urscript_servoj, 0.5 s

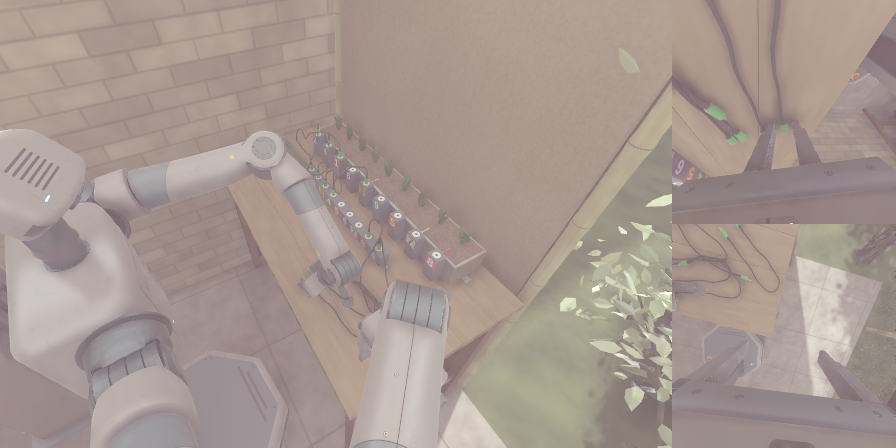R joints -4 116 15 124 -63 84 -143, 407 -446 260, 0 0 -100, 0 -100 0, 128. L joints 99 -12 -120 86 -70 94 10, 478 -31 18, -10 57 -82, -99 -17 0, 30. Torso joints 635. Base. Camera 219 -554 885, 40 56 -73, 81 -59 -1
servoj([-0.0765, 2.0207, 0.2677, 2.1605, -1.1001, 1.4648, -2.4993]) # right
rq_move(0) # right
servoj([1.7245, -0.2173, -2.0939, 1.4956, -1.2304, 1.6363, 0.1809]) # left
rq_move(195) # left
set_torso([0.635])
set_base([0.000, 0.000, 0.0000])

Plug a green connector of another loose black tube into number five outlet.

servoj([1.7303, -0.2160, -2.0893, 1.4958, -1.2257, 1.6420, 0.1782]) # left
rq_move(254) # left
